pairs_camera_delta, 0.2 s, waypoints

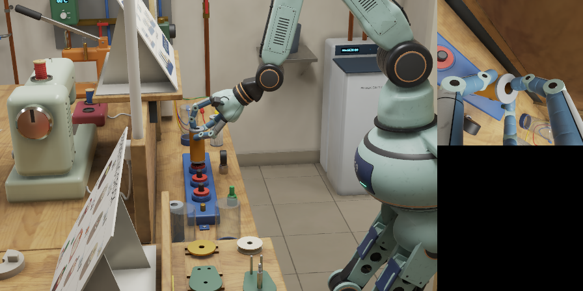R -63 -46 1787, -78 55 30, -24 -71 66, 30, tips 0 -29 146, 8 5 139, -26 15 146. Base. Camera 747, -2 -93 -37

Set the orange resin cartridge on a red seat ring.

position x=+0 y=+5 z=+2 rotation rx=-0.3 ry=+0.0 rz=+0.0 grip=-15 thumb thumb_x=+0 thumb_y=+16 thumb_z=-6 index index_x=+0 index_y=+0 index_z=+0 middle middle_x=+15 middle_y=-18 middle_z=-9
